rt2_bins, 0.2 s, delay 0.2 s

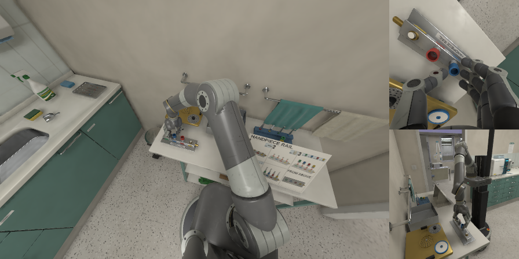R 451 490 105, -5 7 -100, -63 77 9, 27, tips 0 -26 176, 30 24 178, 0 24 179, -30 24 178. Base. Camera 9 180 903, 54 19 -82, 33 -95 0

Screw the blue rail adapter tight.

0 129 128 124 128 128 212 209 128 128 128 128 128 128 128 128 128 128 128 128 128 128 128
